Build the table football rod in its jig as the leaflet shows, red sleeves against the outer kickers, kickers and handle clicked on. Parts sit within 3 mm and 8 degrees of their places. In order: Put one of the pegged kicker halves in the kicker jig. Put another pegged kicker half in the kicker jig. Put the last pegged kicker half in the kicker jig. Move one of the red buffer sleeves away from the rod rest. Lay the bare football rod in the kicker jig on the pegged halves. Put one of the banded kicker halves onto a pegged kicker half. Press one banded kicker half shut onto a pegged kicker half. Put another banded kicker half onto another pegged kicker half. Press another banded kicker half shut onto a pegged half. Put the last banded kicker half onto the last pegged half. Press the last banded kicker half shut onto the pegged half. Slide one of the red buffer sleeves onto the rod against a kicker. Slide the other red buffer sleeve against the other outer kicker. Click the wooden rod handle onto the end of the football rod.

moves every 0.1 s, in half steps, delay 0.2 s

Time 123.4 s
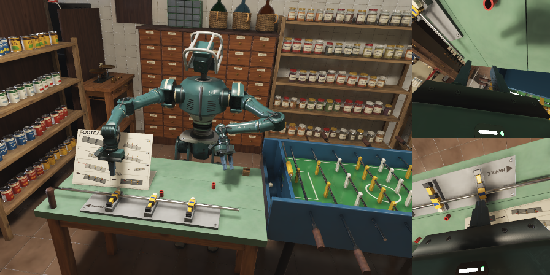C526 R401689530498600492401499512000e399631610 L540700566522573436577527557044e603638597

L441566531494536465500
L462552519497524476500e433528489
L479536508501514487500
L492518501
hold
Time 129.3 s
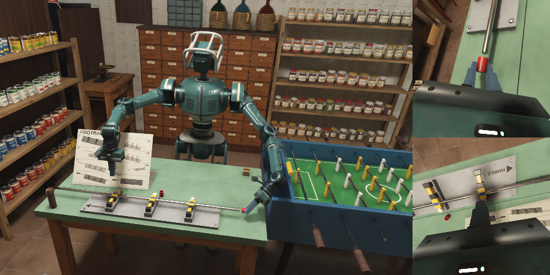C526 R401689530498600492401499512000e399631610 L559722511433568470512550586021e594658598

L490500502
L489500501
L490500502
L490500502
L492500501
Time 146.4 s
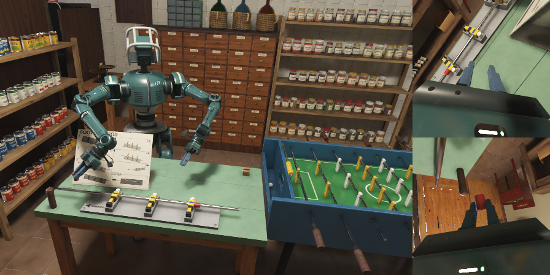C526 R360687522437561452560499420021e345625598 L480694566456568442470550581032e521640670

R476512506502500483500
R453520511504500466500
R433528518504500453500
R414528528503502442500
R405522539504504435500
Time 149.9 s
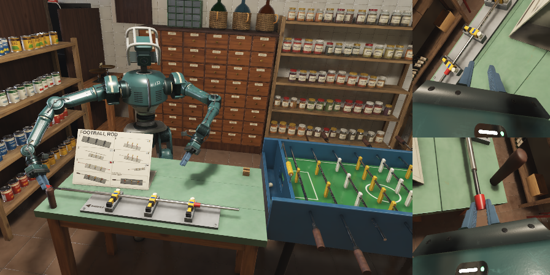C526 R311722544555569453489450414021e295640629 L480694566456568442470550581032e521640670

R523500499
R531500495
R537500495
R539502495
R537500495
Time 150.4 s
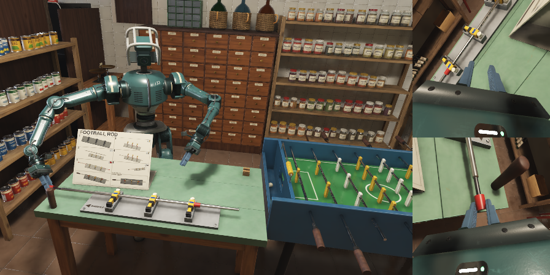C526 R316722543555569453489450414021e295639629 L480694566456568442470550581032e521640670

R528500495
R521500497
R515500498e504494493
R514500499
R511500499
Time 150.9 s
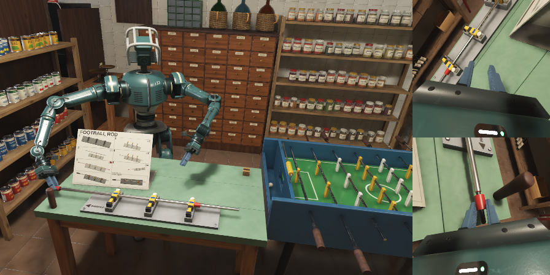C526 R324722542555569453489450414021e295639629 L480694566456568442470550581032e521640670

R508502499
R507500498
R510500498
R506500500
R503500500
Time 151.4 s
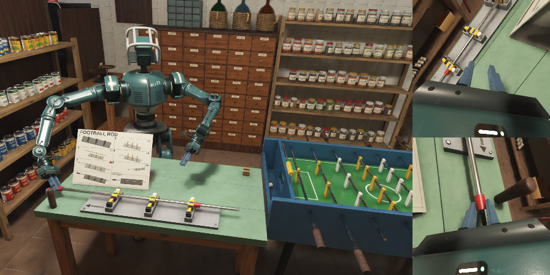C526 R327722542555569453489450414021e296638628 L480694566456568442470550581032e521640670

hold
hold
R514500499
R531500495
R555500492
R575502491
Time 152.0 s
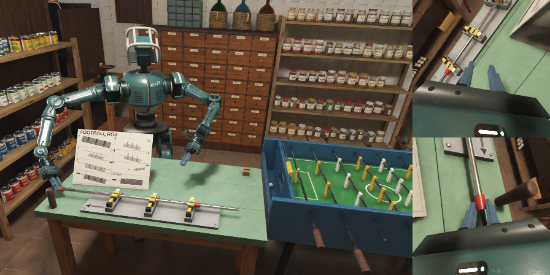C526 R330722541555569453489450414021e296638628 L480694566456568442470550581032e521640670

R590502489
R594502487
R594502487
R595502486
R594500487e544488459
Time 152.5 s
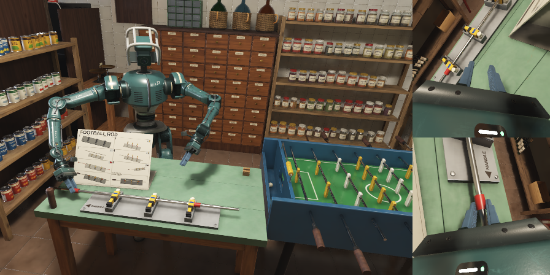C526 R352722539555569453489450414021e300638622 L480694566456568442470550581032e521640670

R597500487
R595500486
R591502487
R586500488
R576500490
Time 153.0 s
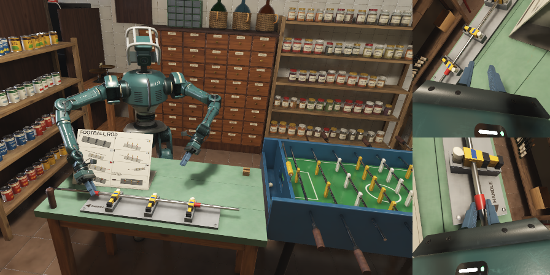C526 R377722535555569453490450414021e313636611 L480694566456568442470550581032e521640670

R555500492
R535498496
R524498497
R518500497
hold
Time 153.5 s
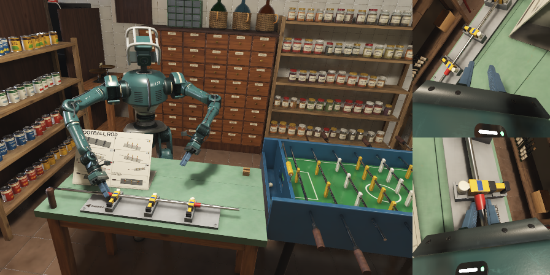C526 R393722533555569453489450414021e325635604 L480694566456568442470550581032e521640670

hold
R508500499
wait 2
R503498500
R499498499501500499511
R499498499
R497500500
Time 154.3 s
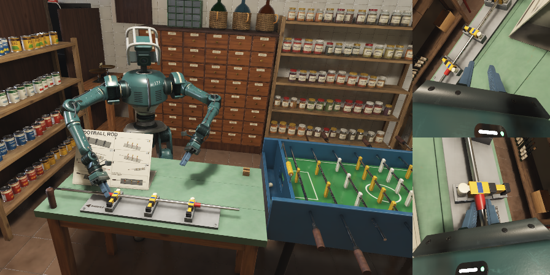C526 R394722533555569453489450414021e327635604 L480694566456568442470550581032e521640670

hold
hold
hold
R492488506499498499500
R481474513497496500525
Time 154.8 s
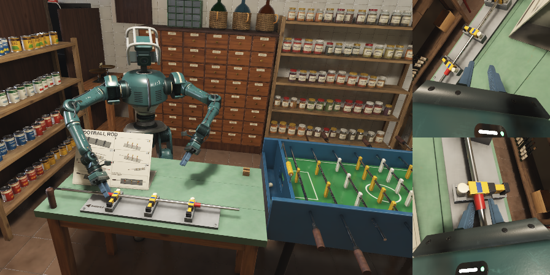C526 R393722533555569453489450414032e326635604 L480694566456568442470550581032e521640670

R460458521493488499500
R439450529487478499500
R416448535478466504500
R403452534468456512500
R403462529463454524500e428498567
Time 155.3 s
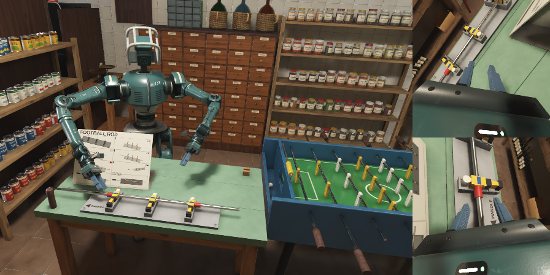C526 R383712538561565455500443418057e314632610 L480694566455568442470550581032e521640670

R414474522462456531500e452488548
R426482512463462539500
R432490504462466543500
R439494500462470546500
R440498495463474548500
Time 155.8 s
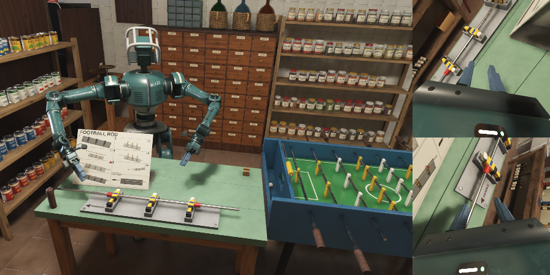C526 R359704544561567457546427450057e296631626 L480694566456568442470550581032e521640670

R445498489463476550500
R445500486465476552500
R448502481463476550500
R446504476463478550500
R446506474465478552500
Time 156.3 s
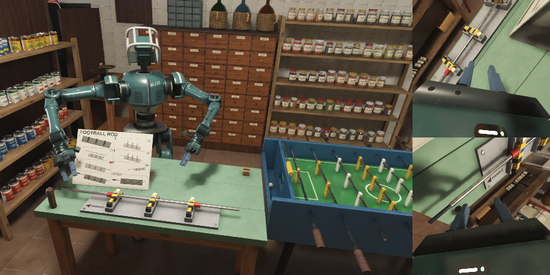C526 R343703541540573445584446491057e292629632 L480694566456568442470550581032e521640670

R444508469465478552500
R444518464469478547500e504512493 Le499500499
R451526462476480540500
R468530469485486526500
R486526477491494513500
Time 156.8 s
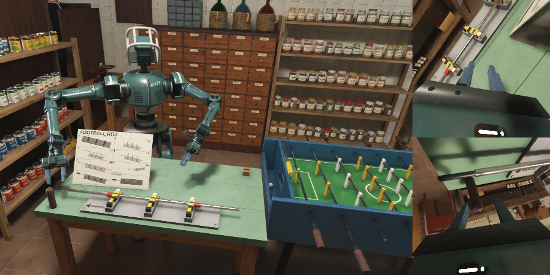C526 R329706533523567429597490521057e292631633 L480694566456568442470550581032e521640670

R496516489
hold
R499498499500500500500
hold
R500500500
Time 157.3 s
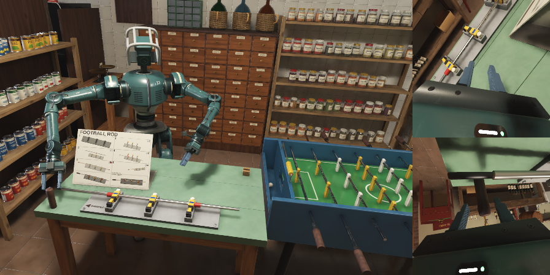C526 R326711529520564426597500526057e294633629 L480694566456568442470550581032e521640670

hold
R501500499
R502506491
R506516484
R510526474
R512530468
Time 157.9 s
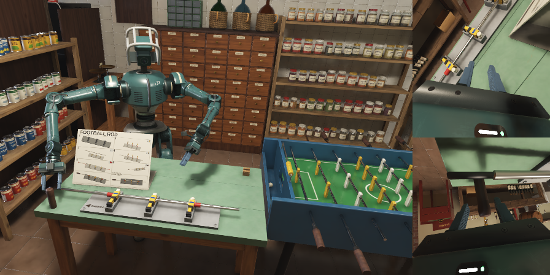C526 R327712528520564426597500526057e295633628 L480694566456568442470550581032e521640670

R511530467
R508528470
R506524476
R504518480
R502510489
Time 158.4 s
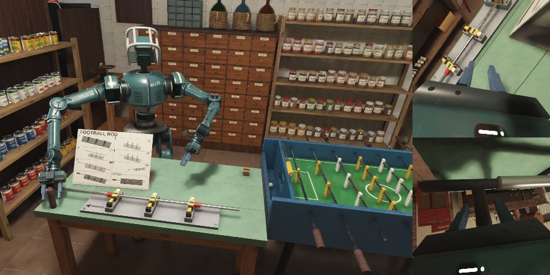C526 R330720520520564426596500526057e303638619 L480694566456568442470550581032e521640670

R501502496499500501500
hold
R499500501500500500460
R500498500500500500460
R500498500500500500460
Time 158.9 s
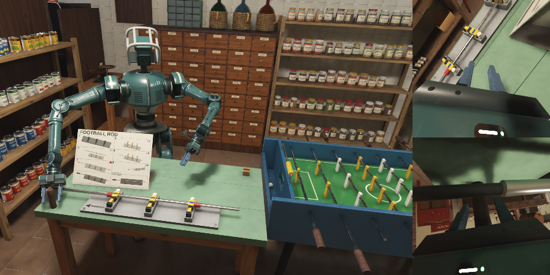C526 R330722518520564426596500526057e307640617 L480694566456568442470550581032e521640670

R499500501500500500460
R500500500500500500463
hold
hold
hold
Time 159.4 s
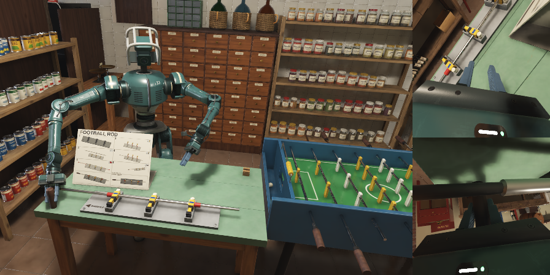C526 R330722518520564426596500526028e306639617 L480694566456568442470550581032e521640670

R494490500498504496500
R487480499499508489500
R473480500501516477500
R466482499504520469500
R460488502508520464500
R460488502509518465500e507476493
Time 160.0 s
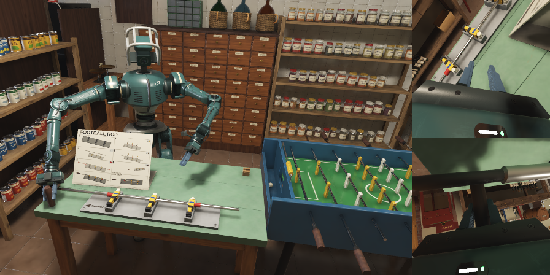C526 R327719518521563425598491520028e305638618 L480694566456568442470550581032e521640670

R462492507512516465500e503488497
R460496510515518462500e501496499
R458492511517518459500e497504500
R454494516521518455500e496510507
R452494521524520452500e492522506
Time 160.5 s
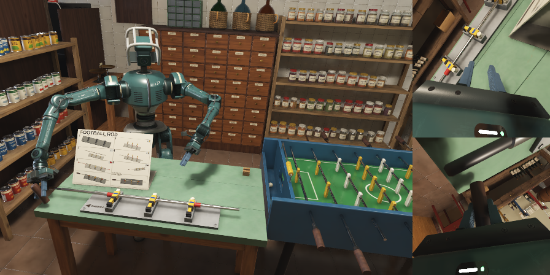C526 R316716519529563427591459500028e306632616 L480694566456568442470550581032e521640670

R451494526525522447500e492530509
R451494531528522444500e494540510
R454496534529522446500e499548510
R457500540529524446500e505548510
R464502543528526447500
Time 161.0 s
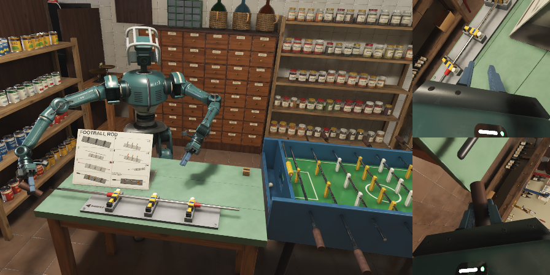C526 R303715525544562436561426471028e305639618 L480694566456568442470550581032e521640670

R472508547529528449500
R481514552530530451500
R502524549527530460500
R522532541522524469500
R533530526513514482500
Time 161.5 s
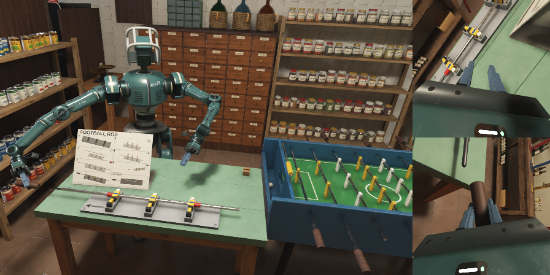C526 R294717538557556439511422438028e303647622 L480694566456568442470550581032e521640670

R529522510505506494500
R518510500501502499500
hold
hold
hold
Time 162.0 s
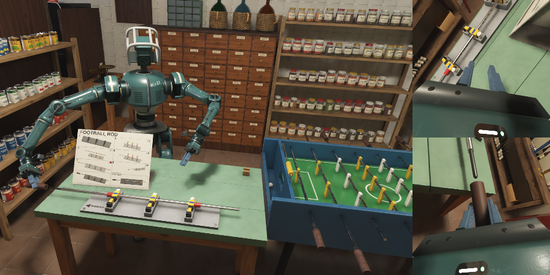C526 R300723544557554438491429430028e298643626 L480694566456568442470550581032e521640670

R511502496
R521502494500498500500
R521502494
R514502496
R510500498
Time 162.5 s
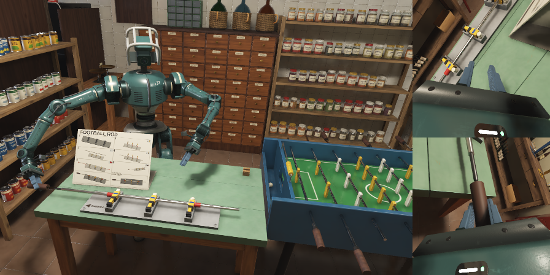C526 R303723543557554438492429430028e298642626 L480694566456568442470550581032e521640670

R508498499
R508498499
R508500499
R506500500
hold
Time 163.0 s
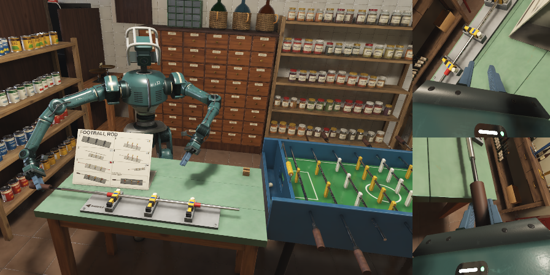C526 R306723543558554439492429430028e298641626 L480694566456568442470550581032e521640670

hold
R515500498
R531500495
R545500494
R551500494
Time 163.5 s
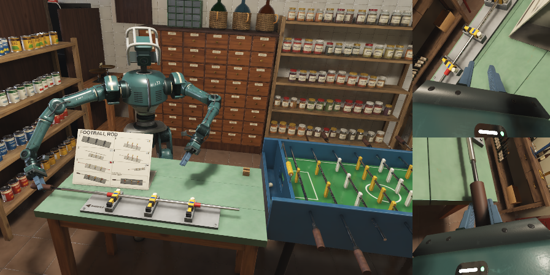C526 R309723542558554439492429430028e298641626 L480694566456568442470550581032e521640670

R548500494503500500500
R539500495
R532500497500498497500
R530500497
R528498498500496497500
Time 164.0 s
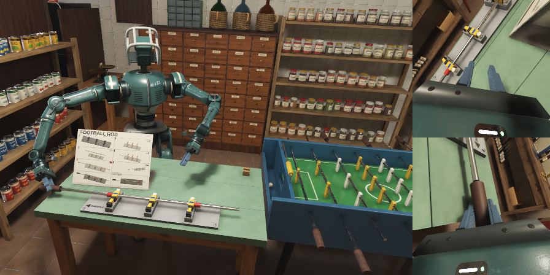C526 R321723541558554439492430429028e297638626 L480694566456568442470550581032e521640670

R535498496500494494500
R544498496499492492500
R551496494
R551496494
R548496494
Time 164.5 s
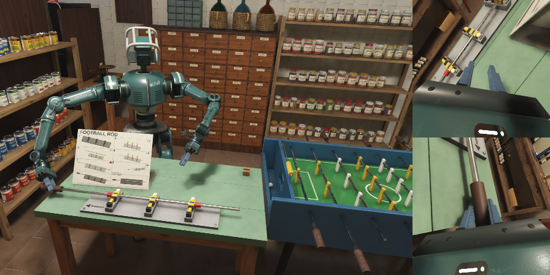C526 R321723541559553439491429430028e297638626 L479694566456568442470550581032e521640669

R532498497501496496500
R518500497501498499500
R510500498500500500500
R504502498
R504502498500500500500
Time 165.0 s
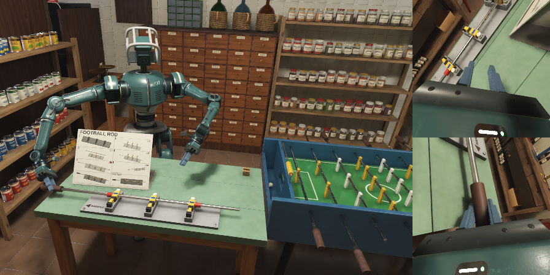C526 R322723541558554439491429430027e297638626 L480694567456568442470550581032e521640670

hold
hold
R499502499501500501500
R493502499
R489502501
R486502501500502503500
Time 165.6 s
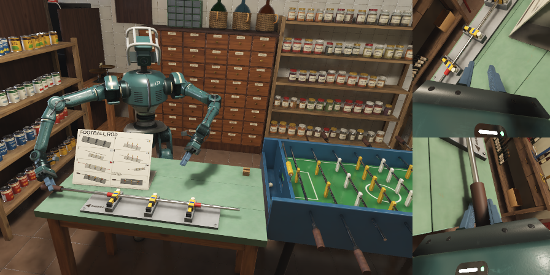C526 R322722541559554439492429430027e297638626 L480694566456568442470550581032e522640670

hold
hold
hold
R497502503
R503502505
R505502507
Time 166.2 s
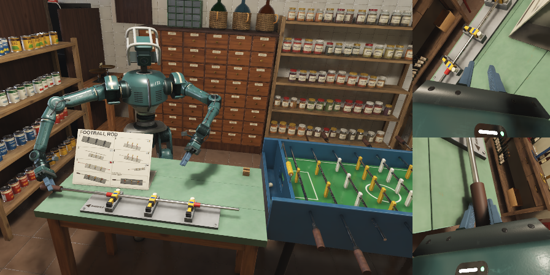C526 R321723541559554439492429430027e297638626 L480694566456568442470550581032e521640670

R503502503
hold
hold
R503500503500500500500
R502500507
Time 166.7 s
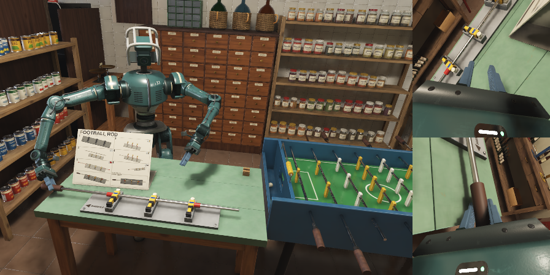C526 R321722542558554439491429430027e296638627 L480694566456568442470550581032e521640670

R502500507
hold
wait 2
R503500505500500500500
hold
hold
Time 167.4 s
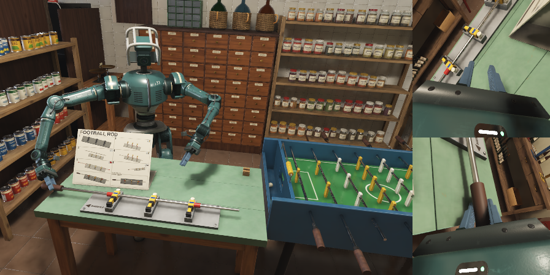C526 R321722542558553438491429430027e296638628 L480694566456568442470550581032e521640670

R503500505500500500515
hold
hold
hold
hold
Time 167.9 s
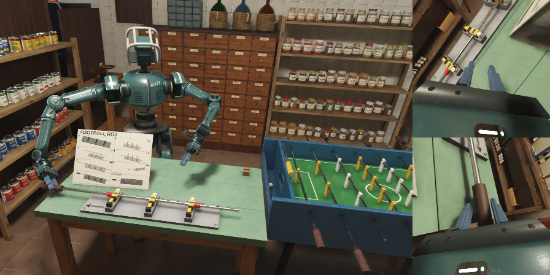C526 R322722543558553438491429431042e295638628 L480694566456568442470550581032e521640670

hold
R496490507
R494480522501498499538
R500472548498496493500
R514470566494496489500
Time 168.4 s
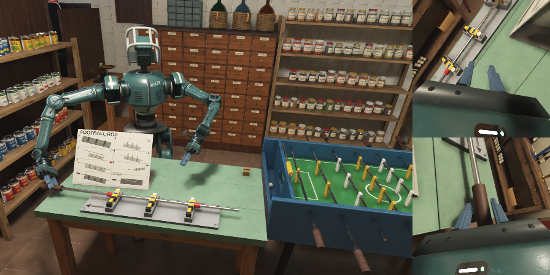C526 R321721544558553438491429431044e295637629 L480694566456568442470550581032e521640670

R537474564486498482500
R547478547483502477500
R520462526489508485500
R485438508499510499500
R470434513505504507500
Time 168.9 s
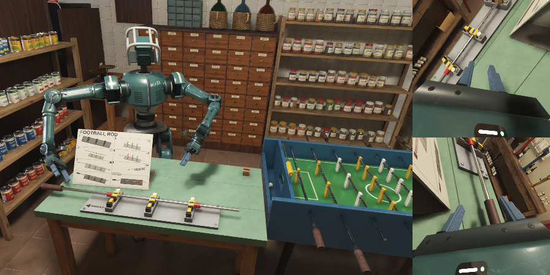C526 R328713559564538434480425437080e287633641 L480694566456568442470550581032e521640670

R468442525509500511500e480462559 Le500502500
R466448529511498515500e489450549
R471452530511496515500e496442531
R479460524509496511500e503442518
R487472518506496508500e506452505
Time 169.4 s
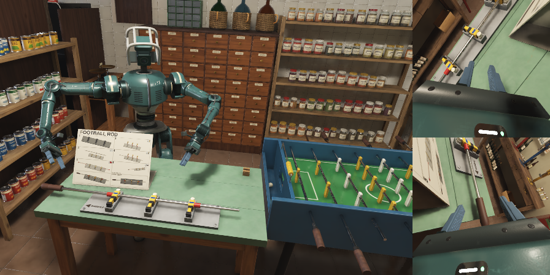C526 R320697564558548435486427433080e281624657 L480694566455568442470550581032e521640670

R492486509
R497496503
R500500500
hold
R501502499500500500476
R501512496501504501500
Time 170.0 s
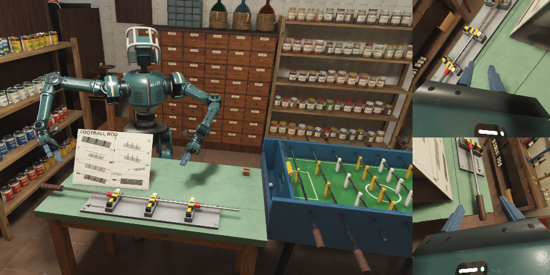C526 R317692567557553438491429430080e282614659 L480694566456568442470550581032e521640670

R499528492500510503500
R499552483501520508500
R500568476502528513500
R499558477505528515500
R497538482508526518500
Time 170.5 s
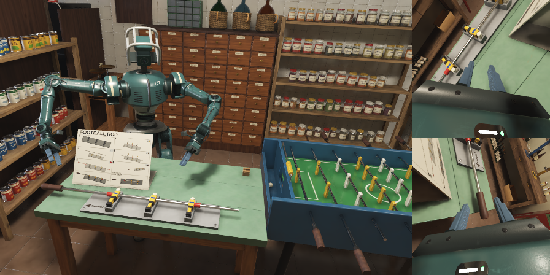C526 R317699565550555434487429431056e282618658 L480694566456568442470550581032e521640670

R499526483511524518500
R497506479514524520500e505510486
R496488478520522523500e507498480
R497472479527520524500
R500456479534514522500
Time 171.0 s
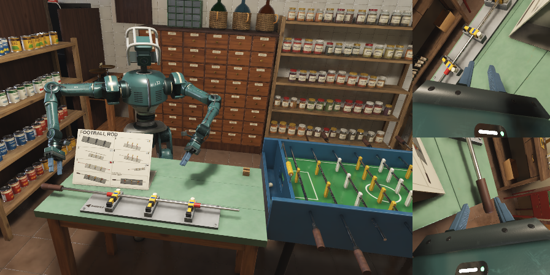C526 R317708559523567429482431429056e282626654 L480694566456568442470550581032e521640670

R507466477542506516500
R517492475549498508500
R524534470541494499500
R523576467528492493500
R519596469514494493500
